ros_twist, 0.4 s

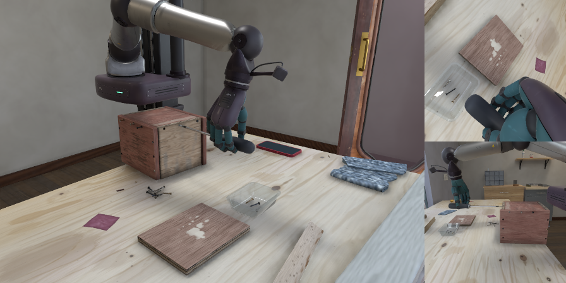R 194 607 154, -44 -10 -89, 90 -5 -43, 22, tips 15 27 124, 23 64 126, 3 65 124, -13 61 121, -28 61 109. Camera 825 1052 422, -73 -60 -32, -64 77 0

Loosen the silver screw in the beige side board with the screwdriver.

twist: {linear: {x: 0.001, y: -0.002, z: 0.000}, angular: {x: 0.08, y: 0.72, z: -0.01}}
gripper: {position: 0.007}
thumb: {thumb_x: 0.000, thumb_y: 0.000, thumb_z: 0.000}
index: {index_x: 0.000, index_y: 0.000, index_z: 0.000}
middle: {middle_x: 0.000, middle_y: 0.000, middle_z: 0.000}
ring: {ring_x: 0.000, ring_y: 0.000, ring_z: 0.000}
little: {little_x: 0.000, little_y: 0.000, little_z: 0.000}
